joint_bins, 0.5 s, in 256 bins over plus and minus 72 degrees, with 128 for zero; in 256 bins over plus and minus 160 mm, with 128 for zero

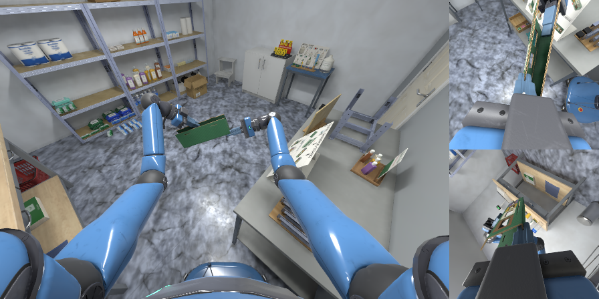R joints 1 53 48 72 -99 40, 690 -14 1094, -9 94 -33, -51 -33 -80, 2. L joints 9 49 77 47 -107 -72, 708 153 1132, 26 -67 -70, -97 -17 -20, 2. Torso joints 676. Base. Camera 110 1 1601, 68 1 -74, 1 -100 0

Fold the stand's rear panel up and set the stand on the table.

128 118 148 130 125 105 1 128 128 128 128 128 128 0 128 128 128 128
